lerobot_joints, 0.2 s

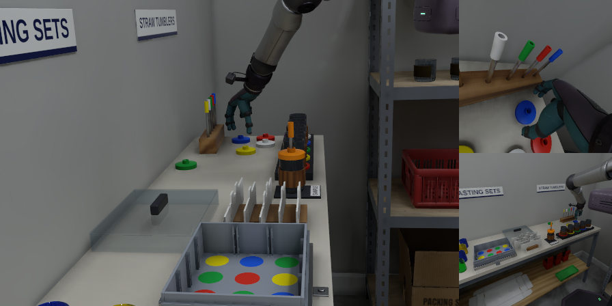R joints 2 103 -61 61 116 27 -41, 612 -359 44, 0 1 -100, 69 -72 -1, 76, tips 15 1 124, 24 92 125, 7 93 125, -10 40 66, -21 39 59. Torso joints 899. Base. Camera 374 1251 385, 16 -95 -25, -99 -16 -5
{"j1.pos": 2.5, "j2.pos": 103.3, "j3.pos": -61.5, "j4.pos": 60.9, "j5.pos": 116.1, "j6.pos": 26.5, "j7.pos": -41.5, "grip.pos": 80, "thumb_x.pos": 14.9, "thumb_y.pos": 1.0, "thumb_z.pos": 124.4, "index_x.pos": 24.0, "index_y.pos": 92.2, "index_z.pos": 125.1, "middle_x.pos": 6.8, "middle_y.pos": 92.7, "middle_z.pos": 125.3, "ring_x.pos": -9.7, "ring_y.pos": 39.8, "ring_z.pos": 66.0, "little_x.pos": -21.2, "little_y.pos": 39.0, "little_z.pos": 59.5, "t1.pos": 899.2, "forward.pos": 0.0, "left.pos": 0.0, "turn_left.pos": 0.0}

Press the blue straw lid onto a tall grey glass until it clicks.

{"j1.pos": 2.5, "j2.pos": 103.5, "j3.pos": -61.4, "j4.pos": 60.7, "j5.pos": 116.5, "j6.pos": 26.3, "j7.pos": -41.7, "grip.pos": 80, "thumb_x.pos": 15.0, "thumb_y.pos": 0.5, "thumb_z.pos": 124.4, "index_x.pos": 24.0, "index_y.pos": 92.4, "index_z.pos": 125.1, "middle_x.pos": 6.7, "middle_y.pos": 93.2, "middle_z.pos": 125.3, "ring_x.pos": -9.7, "ring_y.pos": 39.8, "ring_z.pos": 66.2, "little_x.pos": -20.9, "little_y.pos": 39.1, "little_z.pos": 59.0, "t1.pos": 899.3, "forward.pos": 0.0, "left.pos": 0.1, "turn_left.pos": 0.0}
